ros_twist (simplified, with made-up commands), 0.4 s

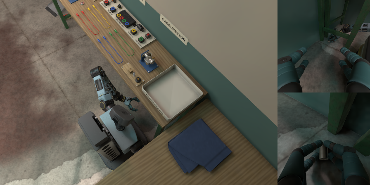R 502 -209 29, 56 56 -60, 71 -71 0, 1, tips 19 -10 129, 19 8 128, -19 18 131, -19 -18 131. L 318 166 287, 54 -74 -41, -81 -59 0, 79, tips 19 48 131, 19 -48 131, -19 -48 131, -19 48 131. Base. Camera -52 -372 2074, 24 33 -91, 81 -59 0

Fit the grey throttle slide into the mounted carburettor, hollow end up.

right_twist: {linear: {x: -0.020, y: -0.022, z: 0.011}, angular: {x: 0.00, y: 0.00, z: 0.00}}
right_gripper: {position: 0.000}
right_thumb: {thumb_x: 0.000, thumb_y: 0.015, thumb_z: -0.007}
right_index: {index_x: 0.000, index_y: -0.025, index_z: -0.011}
right_middle: {middle_x: 0.000, middle_y: -0.026, middle_z: -0.011}
right_ring: {ring_x: 0.000, ring_y: 0.025, ring_z: -0.011}
left_twist: {linear: {x: 0.000, y: 0.000, z: 0.000}, angular: {x: 0.00, y: 0.00, z: 0.00}}
left_gripper: {position: 0.080}
left_thumb: {thumb_x: 0.000, thumb_y: 0.000, thumb_z: 0.000}
left_index: {index_x: 0.000, index_y: 0.000, index_z: 0.000}
left_middle: {middle_x: 0.000, middle_y: 0.000, middle_z: 0.000}
left_ring: {ring_x: 0.000, ring_y: 0.000, ring_z: 0.000}
cmd_vel: {linear: {x: 0.000, y: 0.000}, angular: {z: 0.000}}
